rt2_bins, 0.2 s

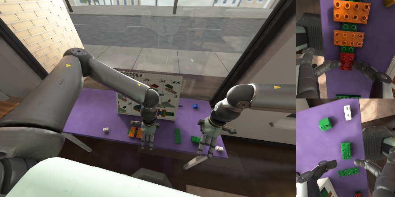R 407 -223 76, 0 0 -100, -100 8 0, 38, tips 0 -29 129, 23 103 129, 0 27 131, -23 103 129. L 378 66 17, -1 0 -100, 100 6 -1, 25, tips 0 24 129, 23 -82 143, 0 -19 131, -23 -83 143. Base. Camera 132 16 610, 66 15 -73, 21 -98 0

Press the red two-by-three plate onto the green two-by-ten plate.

0 128 128 128 128 128 128 177 128 128 128 128 128 128 128 128 128 128 128 128 128 127 127 128 128 128 235 128 128 128 128 128 128 128 128 128 128 128 128 128 128 128
